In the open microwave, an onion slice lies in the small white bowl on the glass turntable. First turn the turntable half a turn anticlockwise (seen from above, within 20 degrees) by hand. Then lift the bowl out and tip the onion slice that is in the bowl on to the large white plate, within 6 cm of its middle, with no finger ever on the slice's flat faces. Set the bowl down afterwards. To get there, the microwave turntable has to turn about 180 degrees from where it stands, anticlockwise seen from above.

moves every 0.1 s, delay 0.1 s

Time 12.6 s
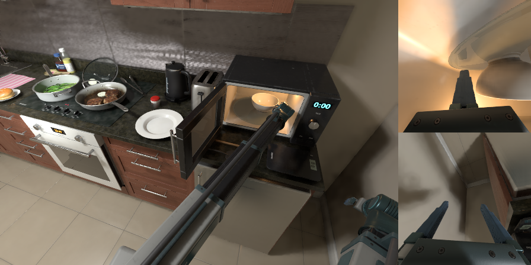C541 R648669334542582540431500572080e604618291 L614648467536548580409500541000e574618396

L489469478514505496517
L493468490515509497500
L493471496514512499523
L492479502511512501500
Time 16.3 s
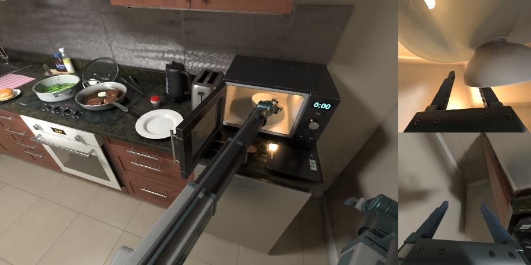C541 R648669334542582540431500573080e604618291 L610644472556542572426486566045e560618407

L499498500500500500460
L499498500500500500469
hold
hold
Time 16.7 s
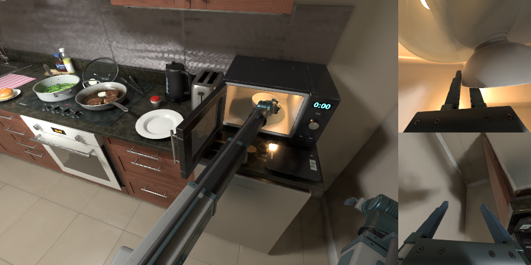C541 R648669334542582540431500573080e604618291 L610644472556542572426486566015e560618407

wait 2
L499495499501500499500
L500492499502500498500
L499486499505500496500
L498481498507500496500
L493478493508500495500
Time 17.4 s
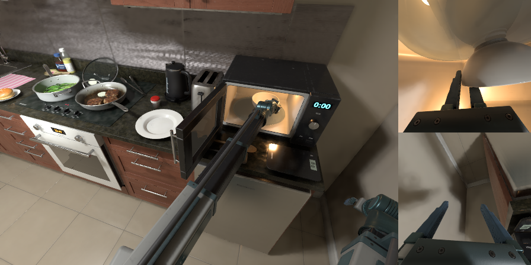C541 R648669334542582540431500572080e604618291 L610641472557537573425487565013e559618406

L488479485508500495500
L479484473
L473491464503500499500
L470495459
